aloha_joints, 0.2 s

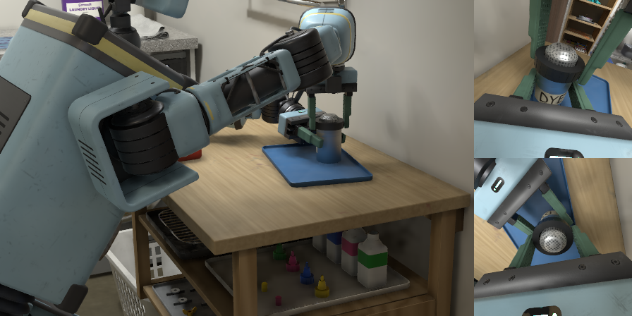R joints 141 -1 -103 49 -69 90 162, 632 -2 91, 0 1 -100, 92 -40 0, 65. L joints 107 30 -78 75 -31 43 -80, 632 -3 52, 7 -98 -20, -100 -7 1, 55. Torso joints 267. Base. Camera -386 -1380 543, 47 83 -30, 87 -50 -2
[1.865, 0.518, -1.361, 1.307, -0.543, 0.752, -1.393, 0.50, 2.467, -0.023, -1.804, 0.859, -1.202, 1.574, 2.829, 0.59, 0.267, 0.000, 0.000, 0.000]

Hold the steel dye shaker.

[1.865, 0.519, -1.361, 1.307, -0.543, 0.750, -1.393, 0.41, 2.467, -0.023, -1.804, 0.859, -1.202, 1.574, 2.830, 0.70, 0.268, 0.000, 0.000, 0.000]
